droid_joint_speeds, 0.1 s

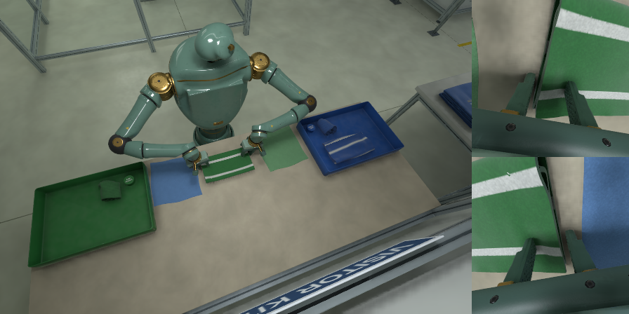R joints 81 53 -97 127 93 -78 99, 369 -154 19, 0 24 -97, -1 -97 -24, 42. L joints 80 42 -96 124 93 -82 106, 373 99 19, -1 -24 -97, -2 -97 24, 42. Torso joints 277. Base. Camera 879 -190 1094, -42 19 -89, 33 94 4

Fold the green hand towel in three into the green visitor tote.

[-0.08, 0.06, 0.04, 0.06, -0.15, 0.13, -0.05, 0.67, -0.10, 0.10, 0.09, -0.01, -0.05, 0.20, -0.22, 0.66, -0.001, 0.000, 0.000, 0.00]
